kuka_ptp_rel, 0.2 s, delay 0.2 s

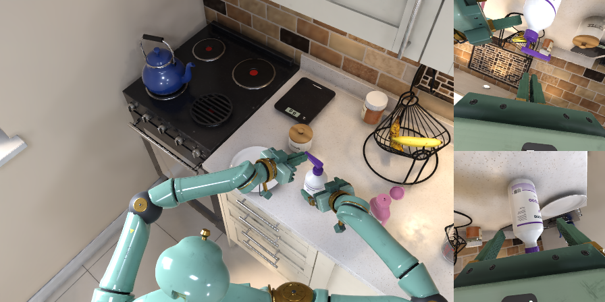R joints 72 106 -50 132 99 -48 33, 478 -389 127, 76 21 -62, -27 96 0, 107. L joints 122 -15 -86 70 -127 39 -134, 515 -328 257, 44 -84 -32, 85 50 -14, 5. Torso joints 226. Camera -147 -151 1254, 58 4 -81, -6 -99 -9

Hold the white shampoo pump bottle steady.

R: PTP_REL {A1 0.02, A2 0.06, A3 -0.01, A4 0.04, A5 0.02, A6 0.04, A7 -0.03}
L: PTP_REL {A1 -3.61, A2 -1.49, A3 0.01, A4 -3.33, A5 -1.04, A6 -7.99, A7 -2.21}
L: GRIP(0.0)
